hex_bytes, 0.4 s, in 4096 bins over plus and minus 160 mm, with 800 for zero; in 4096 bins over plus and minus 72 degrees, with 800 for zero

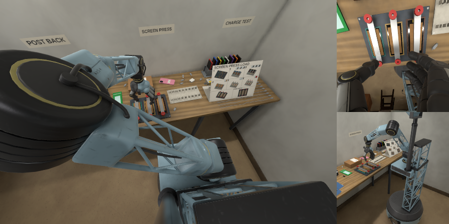R -169 620 490, -1 100 1, 100 1 3, 75, tips 0 -50 176, 30 48 178, 0 48 178, -30 48 178. Base. Camera 806, 0 85 53, 100 0 0

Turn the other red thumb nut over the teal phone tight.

done
